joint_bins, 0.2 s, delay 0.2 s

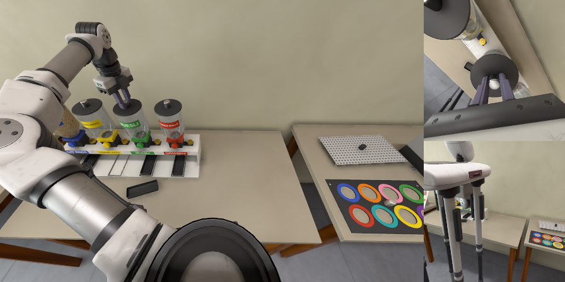R joints -68 108 90 68 74 96 -68, 758 335 368, 1 2 -100, 92 -39 0, 23. Torso joints 662. Base. Head 1 49. Camera 246 0 732, 66 1 -75, 1 -100 0

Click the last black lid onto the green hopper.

129 129 128 126 128 129 129 30 128 128 128 128 128 128
